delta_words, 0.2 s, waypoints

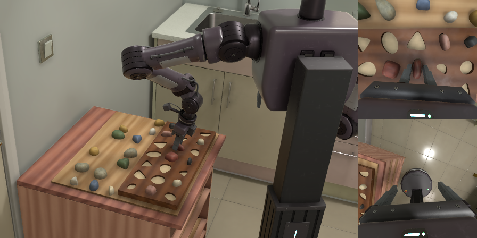R 428 932 1731, 0 100 0, 100 0 10, 110. L 51 1066 1611, -21 97 10, 41 0 91, 30. Base. Camera 1915, 3 51 86, 100 -5 0

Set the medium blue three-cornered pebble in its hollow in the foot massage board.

R near 1 tipaway 0 L up 15 tipaway 0 B499500500
